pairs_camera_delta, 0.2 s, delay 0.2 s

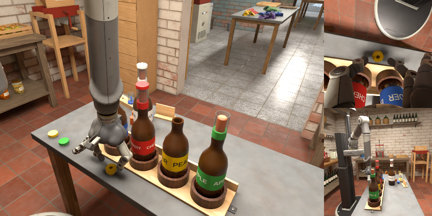R -176 178 773, -8 84 54, -90 -29 32, 53, tips 0 -40 176, 30 122 159, 0 37 178, -30 124 157. Camera 612, 3 -85 -52

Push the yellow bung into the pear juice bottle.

position x=-1 y=+11 z=+7 rotation rx=+0.1 ry=+0.0 rz=+0.1 grip=-18 thumb thumb_x=+0 thumb_y=+10 thumb_z=+0 index index_x=+0 index_y=+3 index_z=-3 middle middle_x=+0 middle_y=-11 middle_z=+0 ring ring_x=+0 ring_y=+0 ring_z=+0
